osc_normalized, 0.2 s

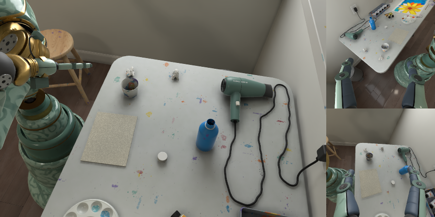R 126 -323 380, 75 33 -57, 56 -77 30, 83, tips 0 -49 96, 0 49 97. L 359 99 354, 0 -81 -59, -97 14 -19, 83, tips 0 50 96, 0 -49 97. Camera 52 -788 787, 35 50 -79, 83 -55 2

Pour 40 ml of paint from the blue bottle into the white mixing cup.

[-0.002, 0.005, 0.141, 0.000, 0.000, 0.000, -1.00, 0.000, 0.000, 0.000, 0.000, 0.000, 0.000, -0.003, 0.006, 0.141, 0.000, 0.000, 0.000, -1.00, 0.000, 0.000, 0.000, 0.000, 0.000, 0.000]
